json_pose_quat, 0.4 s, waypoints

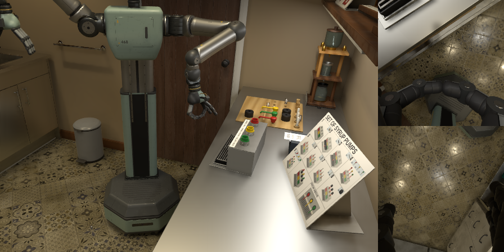R 449 -499 1319, 0 0 -100, 0 100 0, 126, tips 0 -75 145, 23 74 147, 0 74 147, -23 74 147. L 439 312 973, 14 16 -98, 45 -89 -9, 0, tips 0 10 129, 23 -91 138, 0 -4 130, -23 -91 138. Base. Camera 1823 46 1626, -89 14 -44, 14 99 3
{"right": {"position": [0.449, -0.499, 1.319], "rotation": [0.001, 0.000, -1.000, -0.001], "gripper": 0.126, "thumb": [0.000, -0.075, 0.145], "index": [0.023, 0.074, 0.147], "middle": [0.000, 0.074, 0.147], "ring": [-0.023, 0.074, 0.147]}, "left": {"position": [0.439, 0.312, 0.973], "rotation": [0.064, -0.968, -0.226, -0.086], "gripper": 0.000, "thumb": [0.000, 0.010, 0.129], "index": [0.023, -0.091, 0.138], "middle": [0.000, -0.004, 0.130], "ring": [-0.023, -0.091, 0.138]}, "base": [0.000, 0.000, 0.000]}

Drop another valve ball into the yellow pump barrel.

{"left": {"thumb": [0.000, 0.008, 0.128], "index": [0.023, -0.090, 0.138], "middle": [0.000, -0.002, 0.129]}, "base": [0.000, 0.000, -0.255]}
